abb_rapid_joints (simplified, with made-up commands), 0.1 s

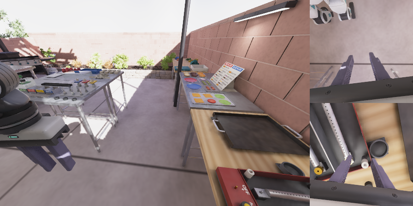R joints 82 100 -84 91 -88 88 -63, 310 -615 949, 0 1 -100, 81 -59 -1, 56. L joints 114 68 -93 128 -71 100 -118, 330 270 1064, 0 0 -100, 0 100 0, 47. Torso joints 386. Base. Camera 160 -3 1378, 85 -3 -52, -3 -100 0
T_ROB_R: MoveAbsJ [81.6,99.9,-83.8,90.7,-88.1,88.0,-63.2], v10, fine, tool0;
T_ROB_R: g_MoveTo 55.8;
T_ROB_L: MoveAbsJ [114.5,67.7,-93.0,128.2,-70.6,99.6,-118.1], v10, fine, tool0;
T_ROB_L: g_MoveTo 46.5;
Set_torso [386.5];
Set_base [0.0,0.0,0.0];

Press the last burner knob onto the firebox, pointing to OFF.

T_ROB_R: MoveAbsJ [80.4,99.2,-83.7,79.0,-87.9,87.2,-73.2], v500, fine, tool0;
T_ROB_L: MoveAbsJ [114.5,67.6,-92.9,128.2,-70.5,99.6,-118.0], v10, fine, tool0;
Set_base [-0.1,0.0,0.0];
